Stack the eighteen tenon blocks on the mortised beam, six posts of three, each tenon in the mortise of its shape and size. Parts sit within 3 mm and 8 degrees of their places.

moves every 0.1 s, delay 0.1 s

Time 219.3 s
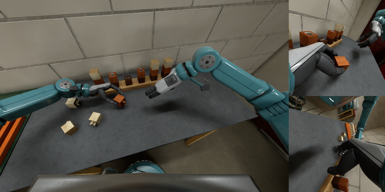C553 R517590320476588540414499449059t515510624i521584625m504584625e607567284 L469603320576550458451500413034t515478624i521429626m504429625e380564262

L501491504501499501500
L503481508503497504500
R500500500 L505473514506493512500
L506470517509490519500
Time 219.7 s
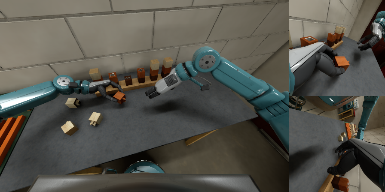C553 R517590320476588540414499449059t515510624i521584625m504584625e607567284 L470598322574555462454500411034t515478624i521429626m504429625e380562263

L507471518510488523500
L508476517509487525500
L509480518508486527500
L509483521508485529500
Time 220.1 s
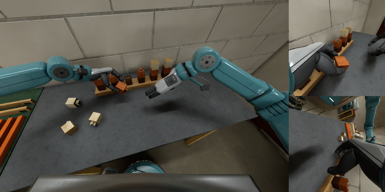C553 R517590321476588540414499449059t515510624i521584625m504584625e607567284 L473588330555581482470499405034t515478624i521429626m504429625e380546269

L509485522507484530500e534472538
L510486522506484530500e545469541
L510489522504484531500
L511493522501484532500
